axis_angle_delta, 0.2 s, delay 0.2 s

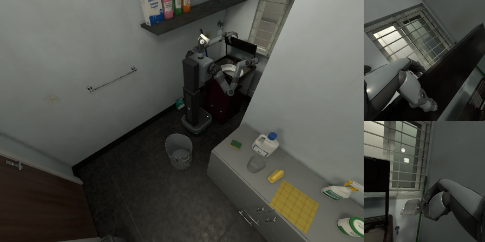R 547 -414 333, 71 16 -69, 62 -60 51, 0, tips 17 37 123, 23 46 121, 6 57 124, -14 42 56. L 709 20 427, 53 -32 -79, -67 41 -62, 80, tips 18 3 123, 28 -93 125, 6 -94 125, -17 -94 121. Base. Camera -1087 -1054 1301, 36 49 -79, 75 -66 -8

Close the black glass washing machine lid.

right position: 0.0 0.0 0.0; rotation: -0.33 -0.56 -0.76 0.1; thumb: 0.7 4.0 -2.4; index: -0.1 -1.2 -0.8; middle: 0.0 -2.8 -2.0
left position: -8.8 0.6 -2.7; rotation: -0.55 -0.84 -0.03 10.9; gripper: 6.8; thumb: -0.1 -0.4 0.0; index: 0.0 -0.1 0.0; middle: 0.0 0.0 0.0; ring: 0.0 0.0 0.0
base: 0.0 0.0 0.0
